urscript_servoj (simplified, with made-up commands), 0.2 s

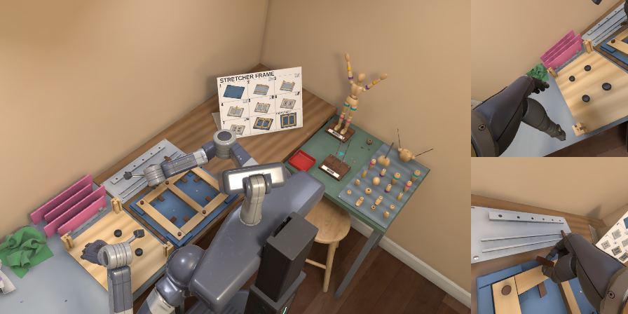R joints 12 83 -92 80 49 -101 111, 555 -78 52, 1 -1 -100, 70 -71 1, 4, tips 15 33 124, 16 59 125, 7 45 63, -10 42 56, -22 42 51. L joints -99 -66 140 129 76 -112 27, 347 322 203, 0 0 -100, -100 0 0, 96, tips 15 12 123, 21 -106 124, 4 -106 125, -13 -107 122, -28 -104 102. Torso joints 501. Base. Camera -335 659 1571, 37 -54 -76, -76 -64 9
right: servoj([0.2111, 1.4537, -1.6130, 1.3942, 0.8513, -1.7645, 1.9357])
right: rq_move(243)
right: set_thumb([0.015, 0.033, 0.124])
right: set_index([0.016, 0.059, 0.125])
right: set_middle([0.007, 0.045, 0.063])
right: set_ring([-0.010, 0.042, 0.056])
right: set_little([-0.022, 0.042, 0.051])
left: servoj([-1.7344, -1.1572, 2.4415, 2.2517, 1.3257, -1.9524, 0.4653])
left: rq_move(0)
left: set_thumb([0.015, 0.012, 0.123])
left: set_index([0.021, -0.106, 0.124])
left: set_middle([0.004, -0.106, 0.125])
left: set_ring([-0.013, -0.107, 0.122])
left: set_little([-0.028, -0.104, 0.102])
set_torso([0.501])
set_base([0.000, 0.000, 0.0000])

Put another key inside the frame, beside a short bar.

right: servoj([0.2889, 1.4852, -1.6659, 1.6362, 0.8528, -1.6717, 1.7524])
right: rq_move(255)
right: set_thumb([0.017, 0.047, 0.119])
right: set_index([0.019, 0.045, 0.120])
right: set_ring([-0.011, 0.042, 0.056])
left: servoj([-1.7359, -1.1608, 2.4436, 2.2505, 1.3278, -1.9532, 0.4672])
set_torso([0.500])
